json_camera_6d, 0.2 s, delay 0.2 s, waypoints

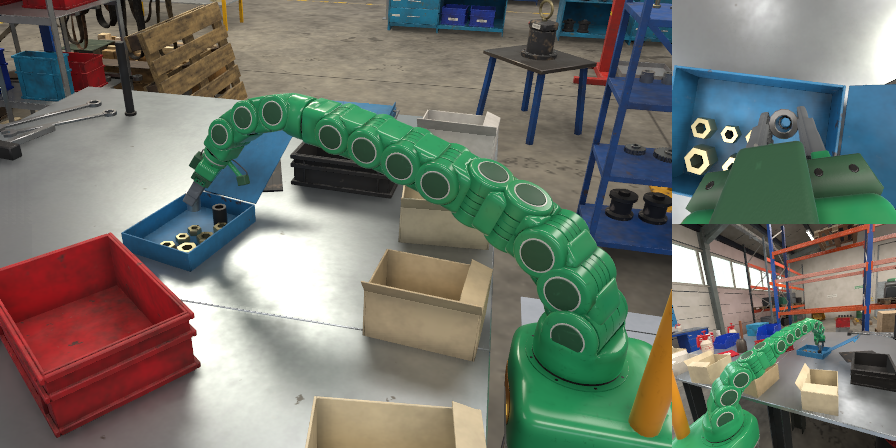R -364 -72 1568, -54 68 49, 16 -49 86, 35. Camera 1688, 1 -87 -49
{"arm": {"position": [-0.364, -0.072, 1.568], "rotation": [-0.825, -0.543, -0.155, 0.162, -0.490, 0.856], "gripper": 0.035}}

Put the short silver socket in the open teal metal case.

{"arm": {"position": [-0.363, -0.044, 1.584], "rotation": [-0.826, -0.543, -0.154, 0.163, -0.490, 0.856], "gripper": 0.000}}
